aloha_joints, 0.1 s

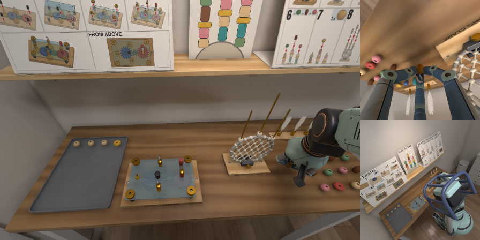R joints 25 -13 127 1 32 -48, 375 -176 71, 30 -22 -93, 89 42 18, 7, tips 0 -15 146, 12 8 146, -4 2 145. Torso joints 28. Base. Head -3 42. Camera 105 206 518, 74 -4 -67, -5 -100 0
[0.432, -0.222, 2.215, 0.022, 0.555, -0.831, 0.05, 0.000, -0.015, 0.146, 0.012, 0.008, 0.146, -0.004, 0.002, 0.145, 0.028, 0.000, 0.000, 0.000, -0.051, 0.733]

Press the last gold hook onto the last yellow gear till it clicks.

[0.287, -0.309, 2.275, -0.104, 0.610, -0.597, 0.00, 0.000, -0.004, 0.141, 0.001, -0.003, 0.138, 0.001, -0.001, 0.141, 0.028, 0.000, 0.000, 0.000, -0.051, 0.733]
